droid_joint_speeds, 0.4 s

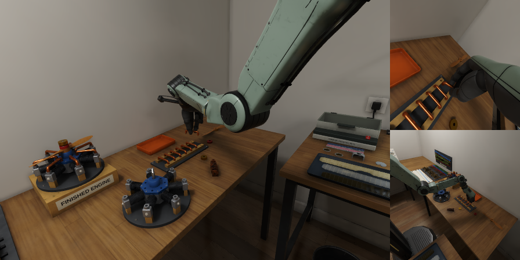R joints 17 27 72 -31 -78 58, 669 -275 110, 0 -1 -100, 28 -96 1, 3, tips 19 44 148, 31 66 150, 8 66 149, -13 50 68. Torso joints 734. Base. Camera 51 380 475, 62 -68 -38, -75 -66 -5

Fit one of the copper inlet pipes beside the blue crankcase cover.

[-0.03, -0.48, 0.76, 0.68, 0.26, -1.40, 1.00, 0.000, 0.000, 0.000, 0.000, 0.000, 0.000, 0.000, 0.000, 0.000, 0.000, 0.005, -0.001, 0.000, 0.000, 0.000, 0.000]
